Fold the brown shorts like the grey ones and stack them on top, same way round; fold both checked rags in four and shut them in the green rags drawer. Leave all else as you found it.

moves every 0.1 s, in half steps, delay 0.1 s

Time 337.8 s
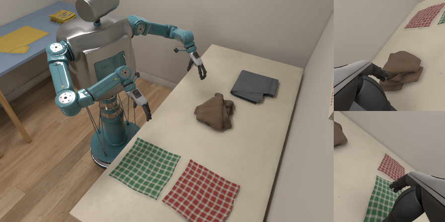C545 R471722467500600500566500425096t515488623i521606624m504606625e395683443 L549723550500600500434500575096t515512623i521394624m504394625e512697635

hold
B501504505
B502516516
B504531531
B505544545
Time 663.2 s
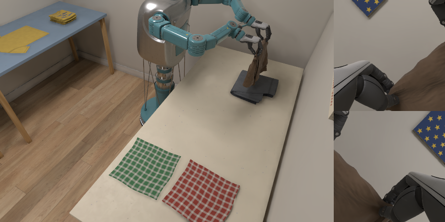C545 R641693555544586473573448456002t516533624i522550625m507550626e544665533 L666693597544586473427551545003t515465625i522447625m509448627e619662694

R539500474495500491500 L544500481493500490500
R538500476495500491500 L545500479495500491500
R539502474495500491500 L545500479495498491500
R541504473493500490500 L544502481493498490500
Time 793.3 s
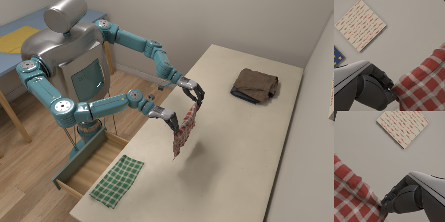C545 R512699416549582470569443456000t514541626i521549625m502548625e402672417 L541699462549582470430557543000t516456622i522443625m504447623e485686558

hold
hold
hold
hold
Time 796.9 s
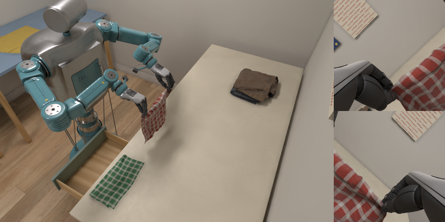C545 R475704448529594482580466450000t514542626i521549625m502548625e395672411 L503704494529594482420534550000t515457622i520443625m505447623e485688584

R447514533508500512500e500498500 L449514534506500511500e499498513
R447512533506500511500 L447512533507500510500e499498511
R447514533507500510500 L447512533508500510500e499500506
R449514534508500512500 L447514533508500512500e496504505
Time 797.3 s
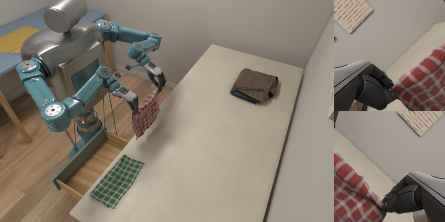C545 R462708456521597487582475449000t514542626i521549625m502548625e395673411 L490708502521597487418524552000t516456622i522443625m505447624e485688587

R450516532508502512500 L448516531508500512500e496506505
R455520530506502511500 L453522529507500510500e496508505
R461530526507500510500e505506504 L460530524507500510500e495512506
R469540519e500500500 L470540517
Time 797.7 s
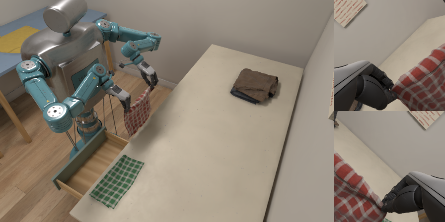C545 R452713463513599492584485447000t514542626i521549625m502548625e396675412 L480713508513599492416516552000t516456622i522443625m505447624e484690589

R479546512501500503500e501506503 L482546511503500503500
R488544508 L490544507
R496534505 L494534504
R497520501 L497520503
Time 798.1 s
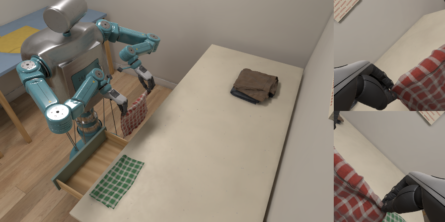C545 R448721465512599493584486447000t514542626i521549625m502548625e395677413 L477721510512599493416514553000t516456622i522443625m505447624e482694591

hold
hold
hold
hold
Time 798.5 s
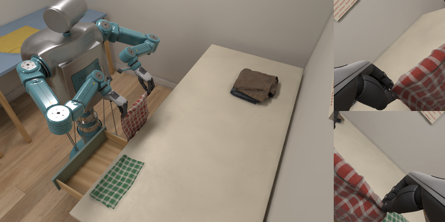C545 R448722465512599493584486447000t514542626i521549625m502548625e395678413 L477722510512599493416514553000t516456622i522443625m505447624e481694591

hold
hold
hold
hold
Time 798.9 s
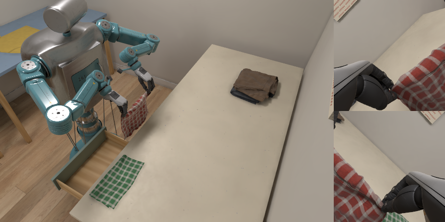C545 R448722465512599493584486447000t514542626i521549625m502548625e395678413 L477722510512599493416514553000t516456622i522443625m505447624e481694591

hold
hold
hold
hold
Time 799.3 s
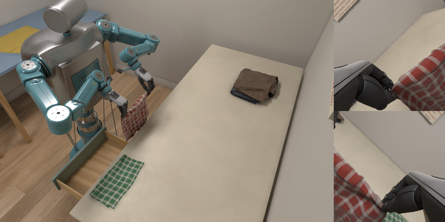C545 R448722465512599493584486447000t514542626i521549625m502548625e395678413 L477722510512599493416514553000t516456622i522443625m505447624e481694591

hold
hold
R509500495 L507502494498500499500
R518502489498500499500 L516504490497500497500
